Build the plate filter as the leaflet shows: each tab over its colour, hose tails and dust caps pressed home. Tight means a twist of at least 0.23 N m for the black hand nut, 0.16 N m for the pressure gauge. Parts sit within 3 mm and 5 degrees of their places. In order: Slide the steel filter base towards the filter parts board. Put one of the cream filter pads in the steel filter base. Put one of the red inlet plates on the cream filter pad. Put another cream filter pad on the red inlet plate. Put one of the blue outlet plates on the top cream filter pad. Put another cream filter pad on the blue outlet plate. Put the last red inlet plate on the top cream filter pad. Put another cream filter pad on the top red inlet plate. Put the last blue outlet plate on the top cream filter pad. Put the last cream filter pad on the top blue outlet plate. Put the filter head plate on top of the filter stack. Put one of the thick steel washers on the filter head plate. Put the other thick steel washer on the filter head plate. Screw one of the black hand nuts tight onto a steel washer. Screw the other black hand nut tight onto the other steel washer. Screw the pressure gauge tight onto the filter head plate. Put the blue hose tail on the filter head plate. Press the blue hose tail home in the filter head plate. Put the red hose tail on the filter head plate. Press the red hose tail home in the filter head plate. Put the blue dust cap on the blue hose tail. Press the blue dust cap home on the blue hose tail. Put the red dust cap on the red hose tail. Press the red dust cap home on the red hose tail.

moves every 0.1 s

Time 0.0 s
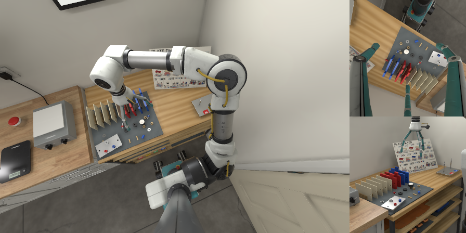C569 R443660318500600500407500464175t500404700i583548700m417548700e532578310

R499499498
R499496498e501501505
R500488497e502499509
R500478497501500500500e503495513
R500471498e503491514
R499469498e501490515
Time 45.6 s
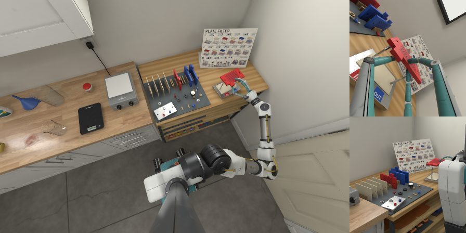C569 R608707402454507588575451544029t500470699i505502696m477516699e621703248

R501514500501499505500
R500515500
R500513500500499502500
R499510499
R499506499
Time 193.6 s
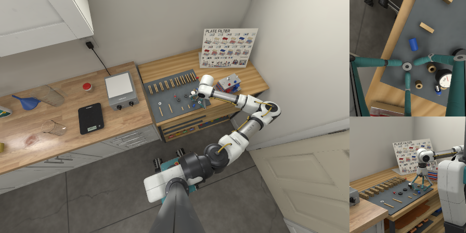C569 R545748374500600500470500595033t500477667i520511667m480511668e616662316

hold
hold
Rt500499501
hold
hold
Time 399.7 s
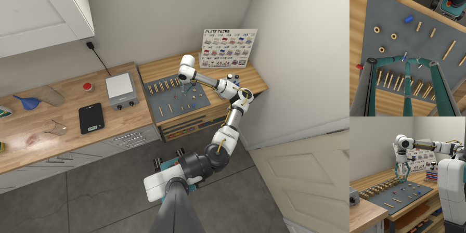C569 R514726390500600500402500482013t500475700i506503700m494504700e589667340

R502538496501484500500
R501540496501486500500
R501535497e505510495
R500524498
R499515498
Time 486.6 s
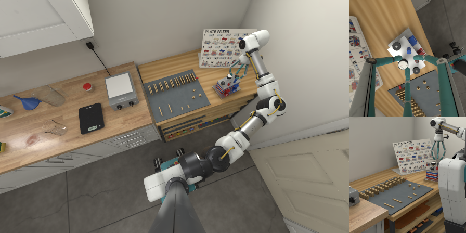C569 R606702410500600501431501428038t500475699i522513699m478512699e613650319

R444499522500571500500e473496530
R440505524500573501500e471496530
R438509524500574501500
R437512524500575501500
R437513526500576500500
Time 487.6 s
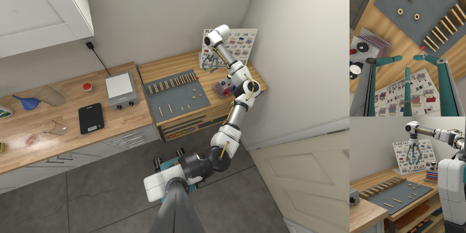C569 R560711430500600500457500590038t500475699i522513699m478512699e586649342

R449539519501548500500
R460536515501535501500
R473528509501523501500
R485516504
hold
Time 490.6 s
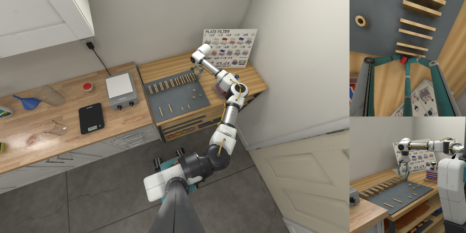C569 R544741437500600510495490599017t500469700i506503700m494504700e581662344

hold
hold
hold
Rt500511500
hold
hold
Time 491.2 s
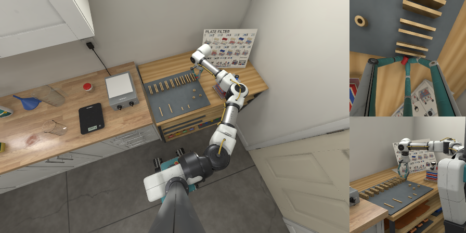C569 R544741437500600510495490599012t500478700i506504700m494504700e581662344

Rt500505499
Rt500506498i500499499m502498499
Rt500508498i500498499m503497499
Rt500508498i500496499m503495499
Ri499495498m503493498
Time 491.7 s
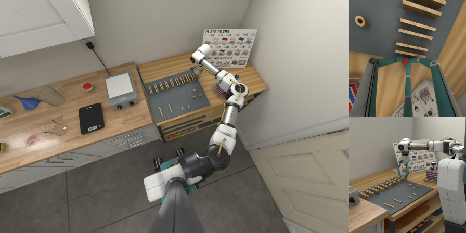C569 R544741437500600510495490599010t500480699i506504700m495505700e581662344

Ri498494498m503492498
hold
hold
R499494498
R499488498
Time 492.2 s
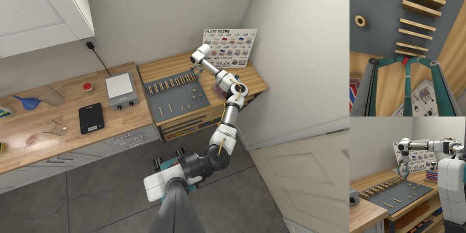C569 R544741437500600510495490599010t500480700i506504699m495504700e581662344

R501472497502502502500
R503458494505504503500
R510446487508509506500e537483480
R518441478510514508500e550482470
R530443467510518510500
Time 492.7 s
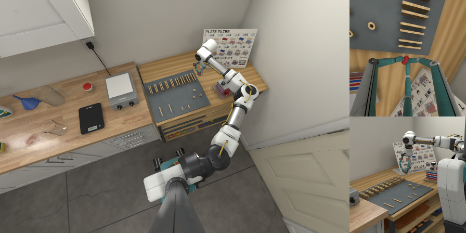C569 R548724434496598519506482598010t500480700i506504699m495504700e591657339

R539449457510521511500
R546456449509523513500
R550459445509524514500
R551460443509525515500
R552461443508524516500
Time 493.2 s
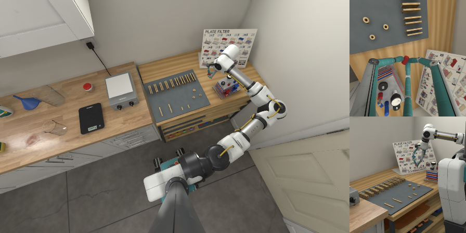C569 R565707416487593534539473588010t500480700i506504699m495504700e616654315

R551464445509523517500
R551469448510522519500e542499408
R550476453513520521500e534503404
R549483458516518523500
R548492465520515525500
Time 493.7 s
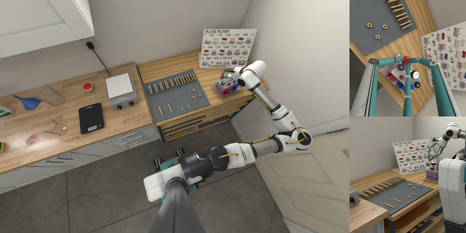C569 R584696400476581554569475568010t500480700i506504699m495504700e633654280

R547499471523513527500
R546506476526511529500e501525408
R545510480528509531500e495537419
R543513484528507531500e488555437
R541514488527506530500e482574454
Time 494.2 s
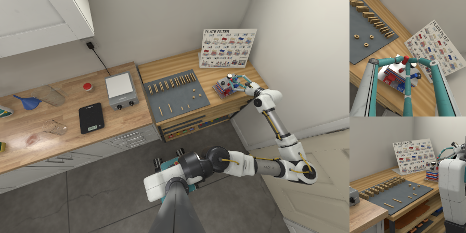C569 R600697394459544580585485551010t500480700i506503699m495504700e633664246

R531517496525505527500
R519521504522503524500
R505523515519501520500
R494523522516500516500
R489519522512499511500
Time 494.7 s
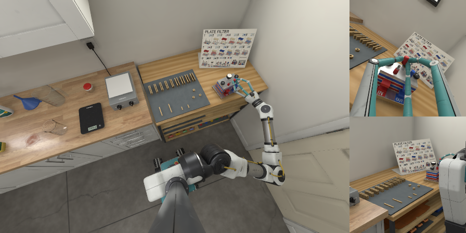C569 R606702397455510589589497546010t500480700i506503699m495504700e624695241

R489515518508499508500
R492508511
R495504505502500502500
hold
hold
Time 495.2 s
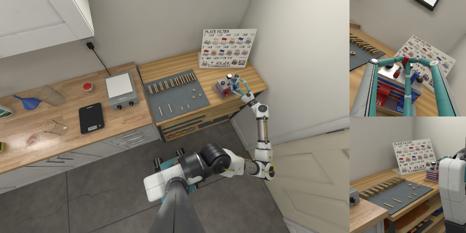C569 R603706402454501589589500546010t500480700i506503699m495504700e619706246

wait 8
R499498500
hold
hold
R499499499
R499500499
R499501499
R499503498
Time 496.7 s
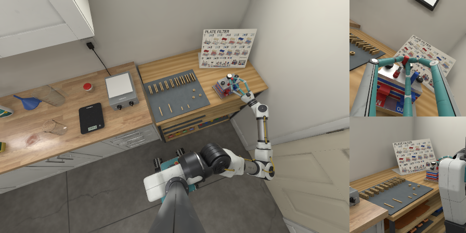C569 R603706402454501589589500546010t500480700i506503699m495504700e619706247

R499504498501500501500
R499505498
R499506499
R499506499500500500500
R499506499
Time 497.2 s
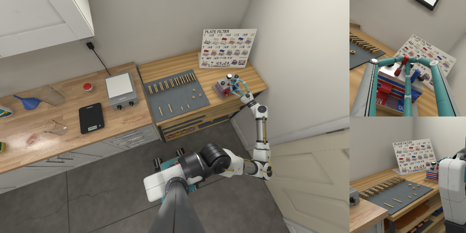C569 R604708402454500589589500546010t500480700i506503699m495504700e618708247

R499506499
R499506499
R499507500
R499506500
R499506500
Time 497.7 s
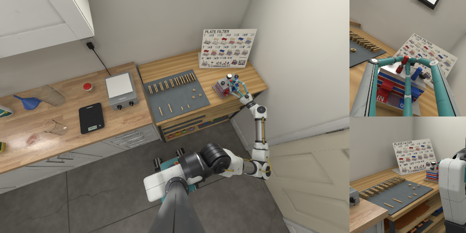C569 R604711402454500589589500546010t500479700i506503699m495503700e617710247

R499506500
R499506500
R499504500
hold
hold
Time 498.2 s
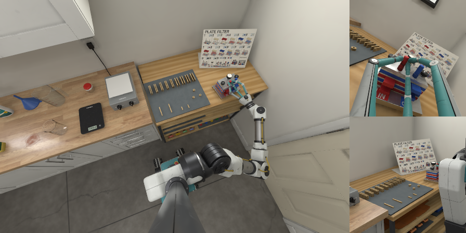C569 R604713402454500589589500546010t500479700i506503699m495503700e616711247

hold
Rt500489500i501502501m497502500
Ri502503501m496503500
Rt500489499i503504501m494503500
R499499499t500494499i501501500m498501500
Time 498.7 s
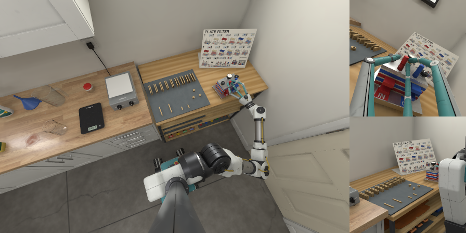C569 R604714402454500589589500546022t500468699i508506700m491506700e616711247

Rt500499500i500499500m501499500
Rt500502501
Ri499499500m502499500
Rt500502500
hold
hold
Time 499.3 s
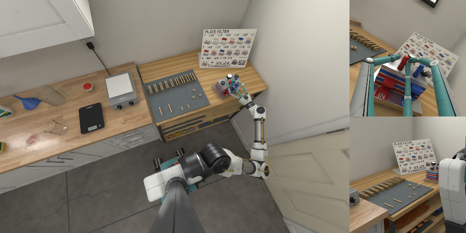C569 R604714402454500589589500546020t500469699i508505700m492505699e616711247

R500497500t500506500i514508500m485508500
R501495500499500499500t500502500i518510500m482510500
R502491501495500496500
R503489501490500492500m489506500
R502486501485499488500m491504501
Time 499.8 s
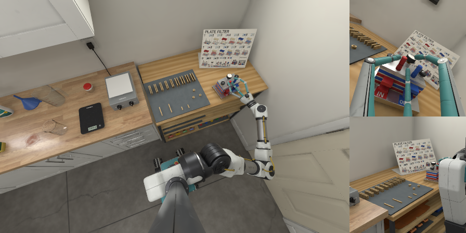C569 R605712402454507588589499546046t500471699i525515700m475515699e620706247

R501485501481499485500m494503501
R497484501478498482500m500500501
R494485502477498479500m503499500e529409521
R491486504476495475500e520421531
R490486505475493471500e513437538
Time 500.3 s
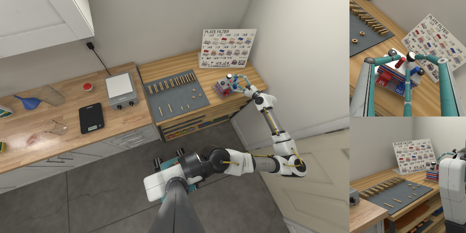C569 R604710402458544579585490551046t500471699i526515700m474515700e633672251

R490487505474490469500e507453548
R491487506473489468500
R491487506473487469500
R492488506472485469500
R491489506471483471500e484486583
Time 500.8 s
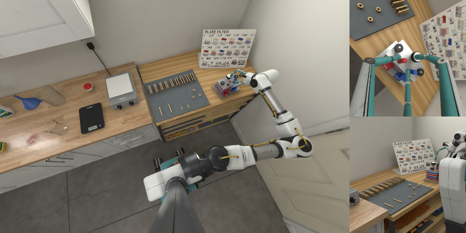C569 R602709403473582550568479570046t500471699i526515700m474515700e634657272

R491490506469482473500
R491493506470481476500
R491497505471482479500
R492503503475485483500
R494508501479488486500
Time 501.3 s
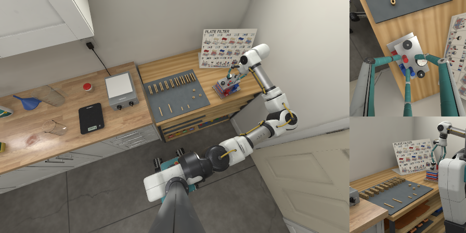C569 R601708402493599511545493589046t500471699i526515700m474515700e624653302

R496510500485492490500
R498509500490495494500
R499506499495497497500
hold
hold
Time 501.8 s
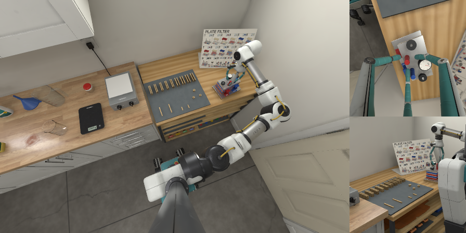C569 R601711402500600500539500592046t500471699i526515700m474515700e619653311

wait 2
Rt500505500i494497500m505497500
R498498498t500511500i489494500m510494500
Rt500512500i489493500m511494500
R498497497t500512500i489493500m511493500
R498497496501500499500t500502500i496497499m504498499
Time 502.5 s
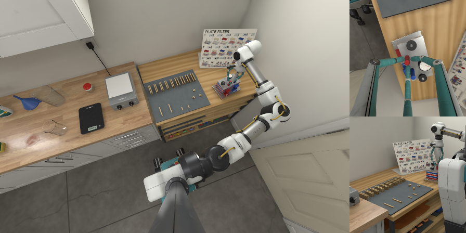C569 R601711402500600500538500592018t500485699i513507700m487508700e619653311

Rt500511496i485492494m514492494
Rt500520492i475486488m524486488
Rt500526489i467481482m532481483
hold
Ri470481483m530479484
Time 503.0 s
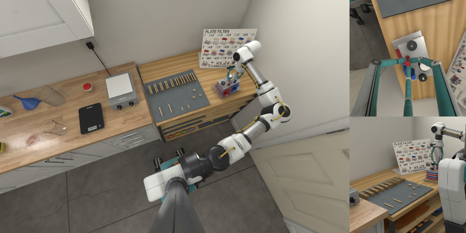C569 R601711401501600501538499592009t500489698i508505698m492508698e619653311

Rm529478484
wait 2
R499499498
R499501498
R499503498i469482483m528477484
R499505498
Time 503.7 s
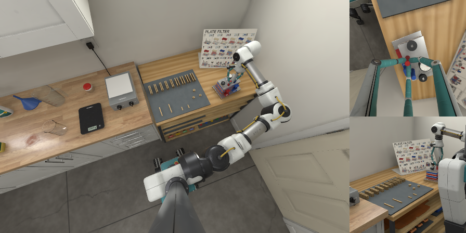C569 R601712401501600501538499592009t500489698i508505698m492508698e619653311

R500505498
R500506498
R500508498
R500509498499500500500t500523491i470482484m528476484
R500510498
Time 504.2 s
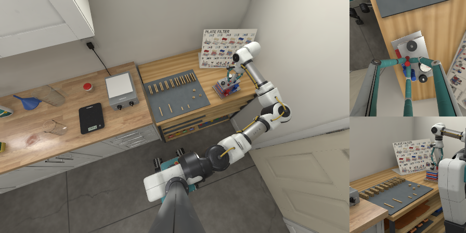C569 R601713402500600501538499592009t500489697i508505698m491508698e620653311

R500512498
hold
R500499499500500500500t500524490m530480484
hold
hold
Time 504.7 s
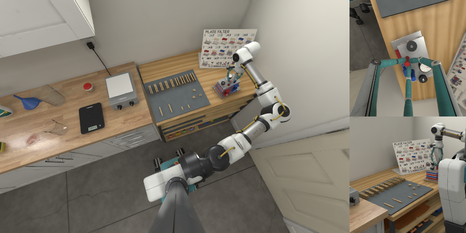C569 R601713402500600501538499592009t500489698i507505698m492508698e620653312

hold
R500500498
hold
R500500497499500500500
R500498497
R500496497
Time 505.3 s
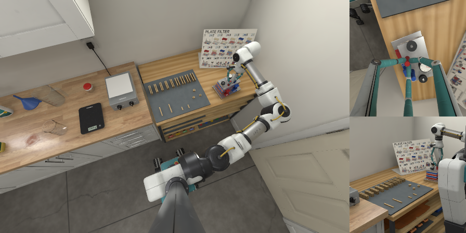C569 R601713402500600501538499592009t500489698i508505698m492508698e620653311

R500495497
R500494497
hold
Ri469482483m528479484
hold
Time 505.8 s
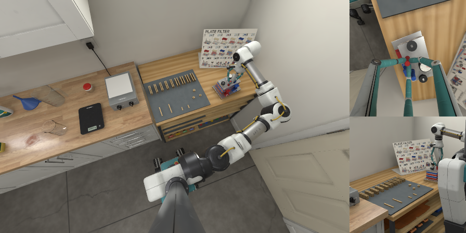C569 R601712401500600500538500592009t500489698i508505698m492508698e619653310

hold
hold
R500494498
R500493498
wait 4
R499493497
hold
R499492498
hold
Rm528478484
hold
hold
R499497497
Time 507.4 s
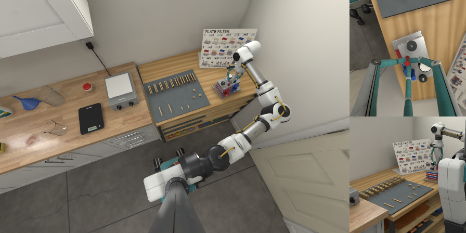C569 R600712400500600500538500592009t500488698i508505698m492508698e619653310

hold
hold
hold
R499498498
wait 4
Rt500512496i484491493m515488493
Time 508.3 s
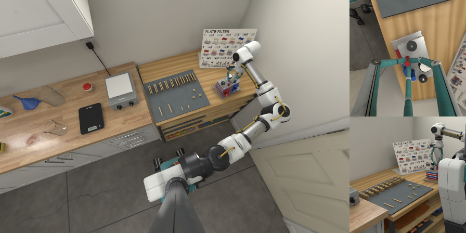C569 R600712401500600500538500592009t500489698i508505698m492508698e619653311

Rt500499500i500500501m500500501
Ri501500500m499500500
Rt500499500i501501500m499501500
Rt500499500i501501499m499500499
Rt500498499i501501499m498501499
Rt500490501i510505500m491503500
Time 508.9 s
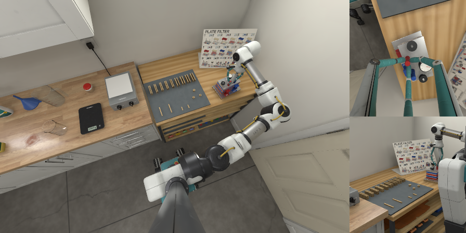C569 R601712401500600500538500592017t500485697i511508698m488510698e619653311

Rt500484502i515508501m486506501
Rt500481501i518509501m483507501
Ri512506501
Rt500495500
hold
R499494498
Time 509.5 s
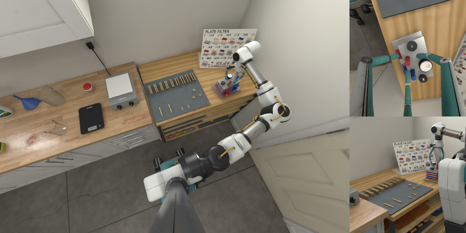C569 R601712401500600500538500592059t500464699i531518700m470518699e619653311

R499486498m499500500
R497475497
R494465494
R486457489
R477452481
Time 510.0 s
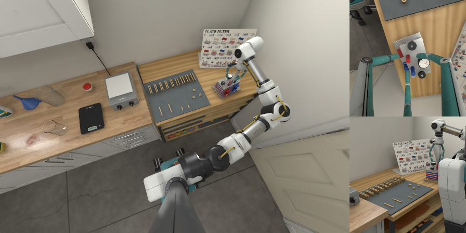C569 R599704400500600500539500592059t500464699i531518700m469518699e619652312

R467450473
R459450465
R458455465
R464464470
R475476479
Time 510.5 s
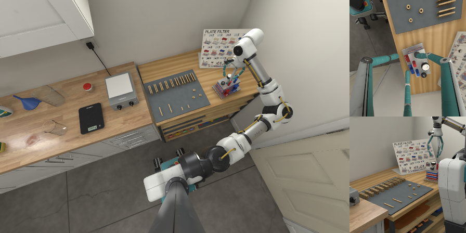C569 R586686389501600501538499592059t500464699i531518700m469518699e619650311

R486487488
R494494493
hold
hold
hold
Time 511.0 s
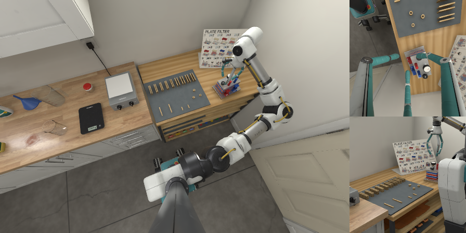C569 R582683387500600500538500592059t500464699i531518700m469518699e619649311

hold
hold
hold
hold
hold
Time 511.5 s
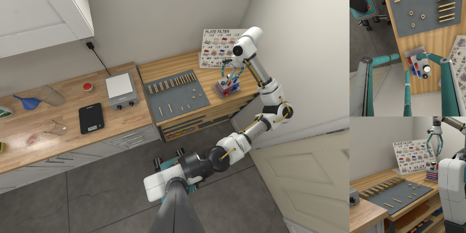C569 R582683386500600500538500592059t500464699i531518700m469518699e619649311

done
